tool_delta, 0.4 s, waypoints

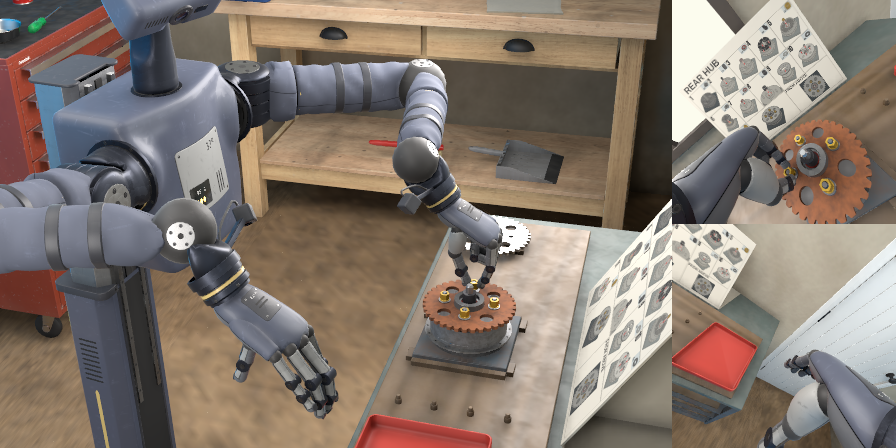R -88 721 934, 0 100 0, 91 0 -42, 96, tips 15 -12 123, 21 106 124, 4 106 125, -13 107 122, -28 104 102. L 194 856 1372, 0 100 -1, -94 0 34, 1, tips 16 -35 124, 16 -58 125, 6 -45 63, -10 -41 57, -22 -41 52. Base. Camera 1826, -2 48 88, 100 4 0

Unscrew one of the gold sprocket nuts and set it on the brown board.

R500500500500500500500 L501501500500499419499t501488496i502514495m500499499r499499499l500499499 B500500500
